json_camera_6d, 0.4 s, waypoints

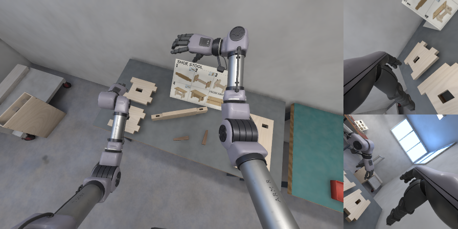R 58 -269 641, -47 -5 88, -85 -24 -47, 96, tips 15 -12 123, 26 105 124, 5 106 125, -16 106 122, -40 102 103. L -305 -103 841, -35 23 91, -32 88 -34, 96, tips 15 12 123, 26 -105 124, 5 -106 125, -16 -106 122, -40 -102 103. Base. Camera 1001, 0 -36 -93
{"right": {"position": [0.058, -0.269, 0.641], "rotation": [-0.231, 0.971, -0.068, -0.851, -0.235, -0.470], "gripper": 0.096, "thumb": [0.015, -0.012, 0.123], "index": [0.026, 0.105, 0.124], "middle": [0.005, 0.106, 0.125], "ring": [-0.016, 0.106, 0.122], "little": [-0.040, 0.102, 0.103]}, "left": {"position": [-0.305, -0.103, 0.841], "rotation": [0.879, 0.412, 0.241, -0.320, 0.883, -0.344], "gripper": 0.096, "thumb": [0.015, 0.012, 0.123], "index": [0.026, -0.105, 0.124], "middle": [0.005, -0.106, 0.125], "ring": [-0.016, -0.106, 0.122], "little": [-0.040, -0.102, 0.103]}, "base": [0.000, 0.000, 0.000]}

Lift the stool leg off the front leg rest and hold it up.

{"right": {"position": [0.058, -0.234, 0.729], "rotation": [-0.230, 0.971, -0.068, -0.851, -0.235, -0.470], "gripper": 0.096, "thumb": [0.015, -0.012, 0.123], "index": [0.026, 0.105, 0.124], "middle": [0.005, 0.106, 0.125], "ring": [-0.016, 0.106, 0.122], "little": [-0.040, 0.102, 0.103]}, "left": {"position": [-0.305, -0.068, 0.929], "rotation": [0.878, 0.412, 0.241, -0.320, 0.883, -0.344], "gripper": 0.096, "thumb": [0.015, 0.012, 0.123], "index": [0.026, -0.105, 0.124], "middle": [0.005, -0.106, 0.125], "ring": [-0.016, -0.106, 0.122], "little": [-0.040, -0.102, 0.103]}, "base": [0.000, 0.000, 0.000]}
